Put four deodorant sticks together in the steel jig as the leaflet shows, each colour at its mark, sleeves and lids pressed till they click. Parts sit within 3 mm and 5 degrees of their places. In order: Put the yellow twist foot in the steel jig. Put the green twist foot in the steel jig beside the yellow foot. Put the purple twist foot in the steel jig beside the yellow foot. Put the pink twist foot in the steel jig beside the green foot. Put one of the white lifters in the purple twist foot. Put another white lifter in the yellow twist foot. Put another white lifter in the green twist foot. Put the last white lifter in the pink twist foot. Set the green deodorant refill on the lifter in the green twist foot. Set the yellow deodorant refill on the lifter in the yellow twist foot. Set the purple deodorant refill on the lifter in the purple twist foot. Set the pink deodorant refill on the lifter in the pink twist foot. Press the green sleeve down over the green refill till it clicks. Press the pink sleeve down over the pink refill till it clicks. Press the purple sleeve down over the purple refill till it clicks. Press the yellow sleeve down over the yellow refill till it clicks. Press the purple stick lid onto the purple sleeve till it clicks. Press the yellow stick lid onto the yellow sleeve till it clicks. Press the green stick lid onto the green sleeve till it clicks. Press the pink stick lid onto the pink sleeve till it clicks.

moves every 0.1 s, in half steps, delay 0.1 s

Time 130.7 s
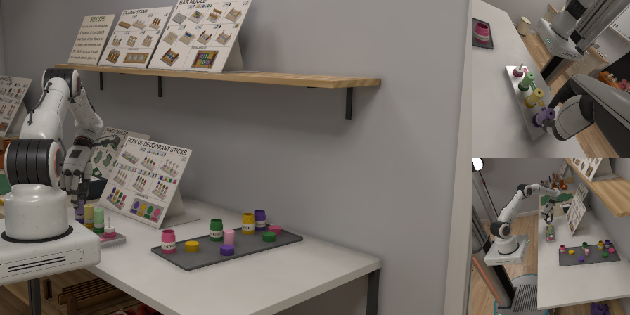C511 R363630735498600498481497402014t521542676i522590678m509564588r485560580l469559573e372527675

Rt500499500i500501500
Rt500499500i500501500
R500496496t500498500i500502500
R500490496t500498500i500502500
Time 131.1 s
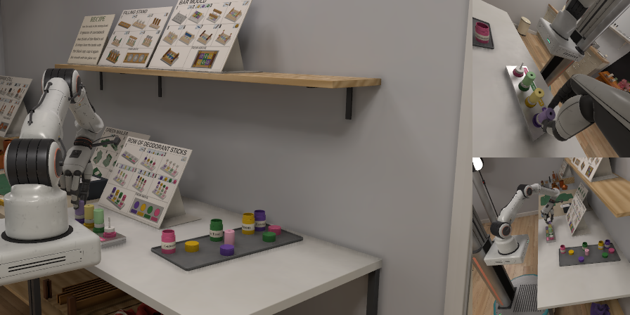C511 R364631735498600498481497402017t521540677i522592678m509564588r485560580l469559573e372527675

R506470496t500495500i500505500m500499502r500499502l500499502
R516452493t500496500m500500503r500498506l500500504
R543446484m500498510r500499505l500499505
R573454474m499501510r500498510l502496505
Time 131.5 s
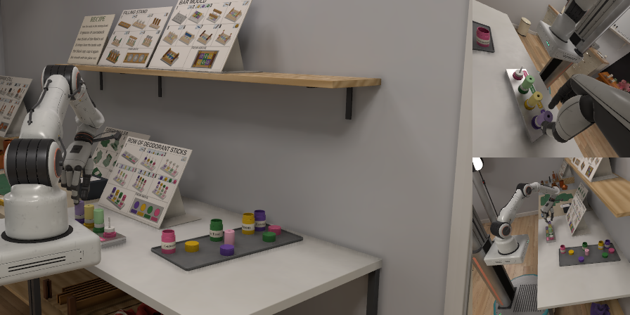C511 R365625734498600498481498402023t521536676i521596678m509563590r486559582l468559574e373524673

R592472469498498500500m500499505l502497505
R598492466m500498506r500499507l501500504
R602504466498498498500m500498506l500501504
R604506466498496498500m500499505l500500503
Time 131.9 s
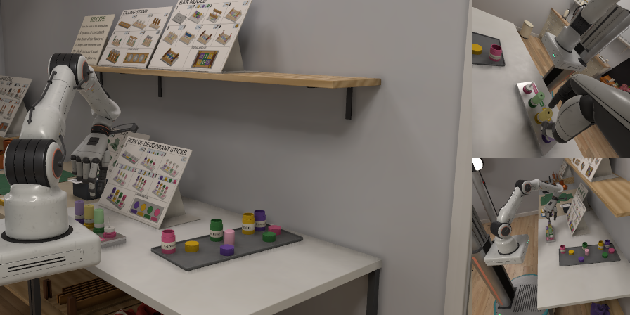C511 R383619728498600498482498402023t521535676i522598678m509562599r486557592l470556581e380516668

R604506464m500501503
R600506466498498498500l501499501
R600504466498496496500
R600504466
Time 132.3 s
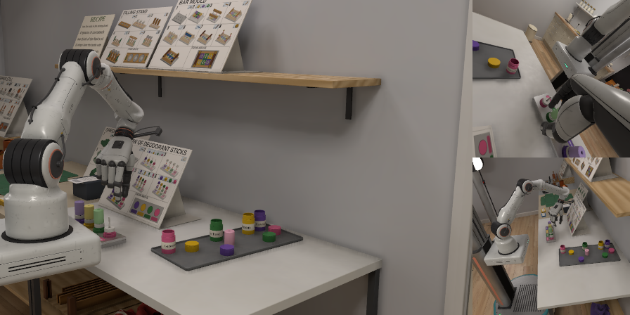C511 R406620721498600498484498401023t521535676i522598678m509561605r486557594l469556584e390513664

R602506464500498498500
R600506466500496498500
R602506466
R600506466500496498500
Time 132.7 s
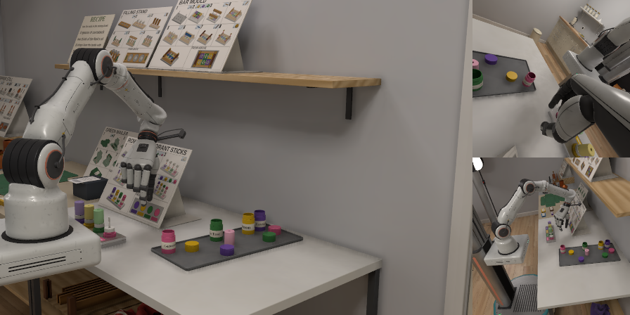C511 R431622713498600498487498401023t521535676i522598678m509561605r486557594l470555584e401513661

R600504466
R600504466500496498500
R600504466
R600506466
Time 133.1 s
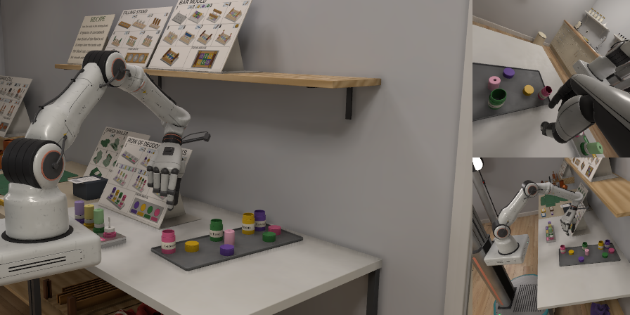C511 R451623707498600498489498401023t521535676i522598678m509561605r486557594l470555584e408515659

R602506466500496496500
R598504466
R596504467500498498500
R596506469500498498500
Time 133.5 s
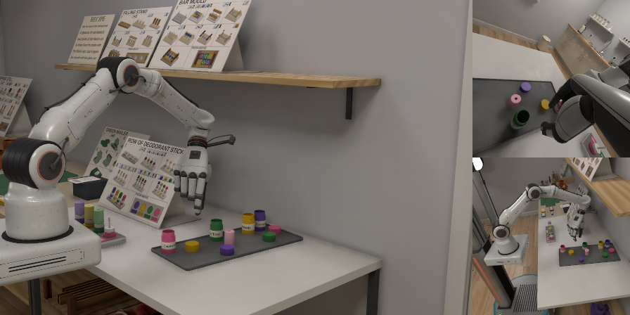C511 R473624700499600498492498400023t521535676i522598678m509561605r486557594l470555584e418519657

R583512473
R565514478500498496500
R541512486
R522512491
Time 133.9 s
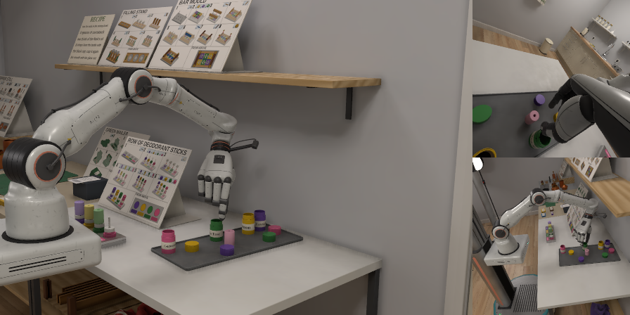C511 R492627693499600497493497400023t521535676i522598678m509561605r486557594l470555584e428527656

R508508496
hold
hold
hold
